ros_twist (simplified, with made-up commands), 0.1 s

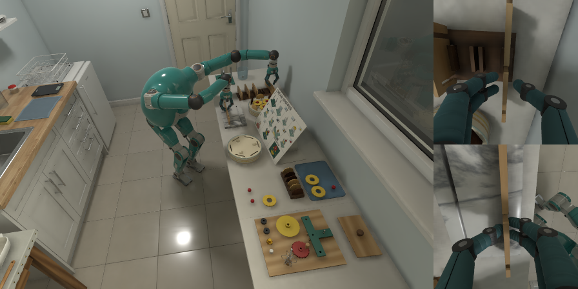R 424 138 68, -3 -4 -100, -71 -70 5, 4, tips 0 -11 144, 12 10 146, -12 10 146. L 551 592 86, -1 1 -100, 67 75 0, 22, tips 0 20 145, 12 -20 147, -12 -18 147. Base. Camera 1329 -1064 1110, -48 56 -68, 80 60 -7

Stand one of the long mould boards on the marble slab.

right_twist: {linear: {x: 0.000, y: 0.000, z: 0.000}, angular: {x: 0.00, y: 0.00, z: 0.00}}
right_gripper: {position: 0.009}
right_thumb: {thumb_x: 0.000, thumb_y: -0.019, thumb_z: 0.003}
right_index: {index_x: 0.000, index_y: 0.018, index_z: 0.002}
right_middle: {middle_x: 0.000, middle_y: 0.018, middle_z: 0.002}
left_twist: {linear: {x: -0.003, y: -0.005, z: -0.044}, angular: {x: 0.00, y: 0.00, z: 0.00}}
left_gripper: {position: 0.014}
left_thumb: {thumb_x: 0.000, thumb_y: -0.018, thumb_z: 0.000}
left_index: {index_x: 0.000, index_y: 0.017, index_z: 0.000}
left_middle: {middle_x: 0.000, middle_y: 0.020, middle_z: 0.000}
cmd_vel: {linear: {x: 0.000, y: 0.000}, angular: {z: 0.00}}
